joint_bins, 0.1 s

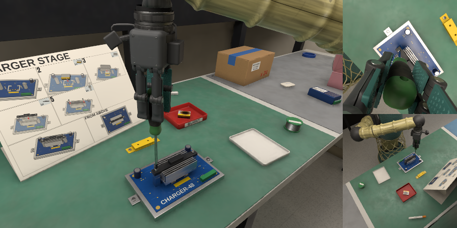R joints 119 22 92 87 -63 -103 -161, 698 45 236, 0 1 -100, 77 -64 -1, 31. Torso joints 469. Base. Camera 341 163 440, 79 -34 -51, -38 -92 3

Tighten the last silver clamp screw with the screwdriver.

129 129 126 129 129 130 151 51 129 128 128 128
